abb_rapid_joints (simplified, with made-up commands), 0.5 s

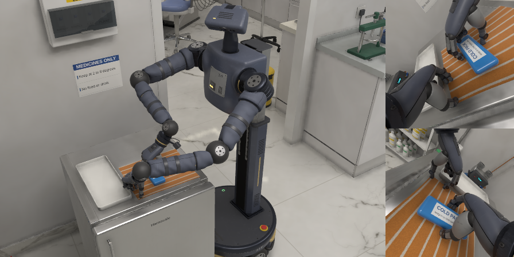R joints 81 8 -111 96 38 -78 108, 515 41 21, 3 -1 -100, 100 -7 3, 62, tips 15 9 124, 24 86 125, 6 86 125, -10 42 56, -22 42 51. L joints 55 16 -42 49 78 -80 -75, 628 114 15, 0 -1 -100, 0 100 -1, 44, tips 15 -17 124, 24 -76 125, 6 -77 125, -10 -40 66, -21 -39 60. Torso joints 737. Base. Camera 1098 1313 1174, -45 -70 -55, -83 55 -3
T_ROB_R: MoveAbsJ [80.6,8.4,-111.0,96.3,37.8,-77.7,107.5], v10, fine, tool0;
T_ROB_R: g_MoveTo 62.4;
T_ROB_R: Set_thumb [14.9,8.9,124.4];
T_ROB_R: Set_index [23.8,86.4,125.4];
T_ROB_R: Set_middle [6.3,86.1,125.4];
T_ROB_R: Set_ring [-10.3,41.8,55.9];
T_ROB_R: Set_little [-22.1,41.9,50.7];
T_ROB_L: MoveAbsJ [55.4,15.9,-42.1,48.7,78.1,-79.9,-75.1], v10, fine, tool0;
T_ROB_L: g_MoveTo 43.9;
T_ROB_L: Set_thumb [15.1,-17.5,124.0];
T_ROB_L: Set_index [23.8,-76.0,125.1];
T_ROB_L: Set_middle [5.9,-76.7,125.3];
T_ROB_L: Set_ring [-10.1,-40.4,66.3];
T_ROB_L: Set_little [-20.9,-39.1,59.6];
Set_torso [737.1];
Set_base [0.0,0.0,0.0];

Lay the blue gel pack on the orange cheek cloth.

T_ROB_R: MoveAbsJ [80.6,8.4,-110.9,96.1,38.0,-77.6,107.4], v10, fine, tool0;
T_ROB_R: g_MoveTo 76.6;
T_ROB_R: Set_thumb [14.8,0.3,124.4];
T_ROB_R: Set_index [23.8,92.5,125.4];
T_ROB_R: Set_middle [6.3,93.1,125.3];
T_ROB_R: Set_ring [-10.3,40.8,61.9];
T_ROB_R: Set_little [-20.9,39.4,57.3];
T_ROB_L: MoveAbsJ [55.3,15.8,-42.0,48.2,78.2,-79.9,-75.5], v10, fine, tool0;
T_ROB_L: g_MoveTo 45.5;
T_ROB_L: Set_thumb [15.1,-16.4,124.3];
T_ROB_L: Set_index [23.8,-76.2,125.1];
T_ROB_L: Set_ring [-10.2,-40.5,66.4];
T_ROB_L: Set_little [-20.5,-39.1,59.3];
